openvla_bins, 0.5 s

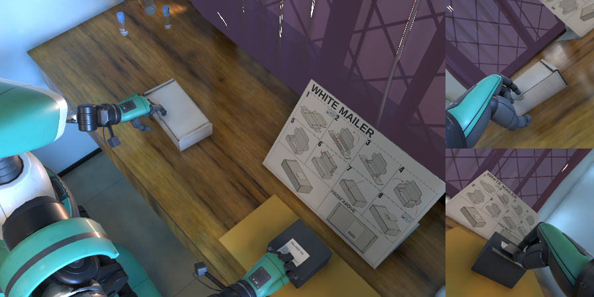R 143 266 1115, 53 6 84, 58 -76 -31, 0, tips 15 39 124, 17 50 125, 6 43 72, -10 40 64, -21 39 58. L -204 -84 1414, 37 29 88, -75 65 11, 32, tips 15 -15 125, 15 -80 125, 7 -43 74, -10 -40 66, -22 -39 60. Base. Camera 1185, 0 -55 -84

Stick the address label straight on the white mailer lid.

136 96 90 128 128 128 0 128 130 128 128 128 128 128 128 124 128 128 124 128 129 125 128 128 128 128 128 128 73 128 128 128 128 128 128 128 128 128 128 128 128 128 128 128 128 128 128
